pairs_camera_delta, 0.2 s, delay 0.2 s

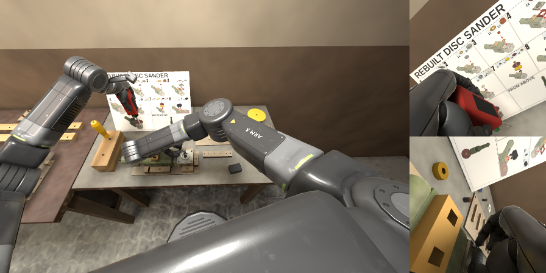R -105 64 661, 65 49 58, 14 -83 54, 0, tips 17 35 105, 19 54 108, 6 43 71, -10 40 63, -21 40 56. L -309 -134 603, 0 59 81, 11 80 -59, 36, tips 15 -21 124, 21 -72 126, 4 -71 125, -12 -70 121, -28 -67 109. Base. Head -17 53. Camera 640, 0 -59 -81

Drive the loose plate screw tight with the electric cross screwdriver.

R: position x=+1 y=-1 z=-2 grip=+2 thumb thumb_x=+0 thumb_y=-3 thumb_z=+0 index index_x=+0 index_y=+3 index_z=+0 middle middle_x=+0 middle_y=+0 middle_z=+0 ring ring_x=+0 ring_y=+0 ring_z=+0 little little_x=+0 little_y=+0 little_z=+0 | L: position x=+0 y=-1 z=-1 rotation rx=+0.0 ry=-0.1 rz=+0.1 grip=-15 thumb thumb_x=+1 thumb_y=-37 thumb_z=-13 index index_x=-1 index_y=+19 index_z=-5 middle middle_x=+0 middle_y=+10 middle_z=-3 ring ring_x=+0 ring_y=+6 ring_z=-2 | base forward=+0 left=+0 turn_left=+0.0
